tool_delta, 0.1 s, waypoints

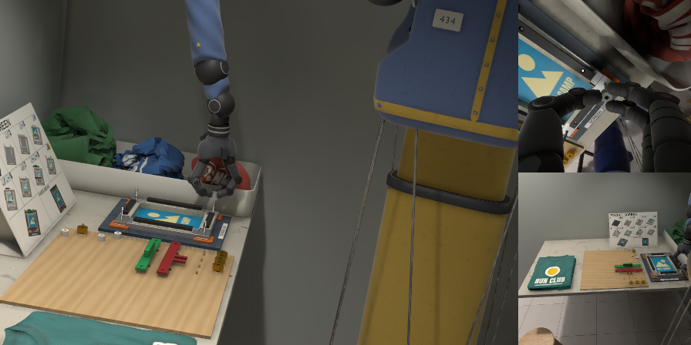R -20 724 2176, 6 100 3, 87 -6 49, 5, tips 0 -15 158, 15 12 160, -15 12 160. Camera 803, 4 28 96, 99 -15 0

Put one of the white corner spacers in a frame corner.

R500501508500500500495t500502499i500499499m500498499
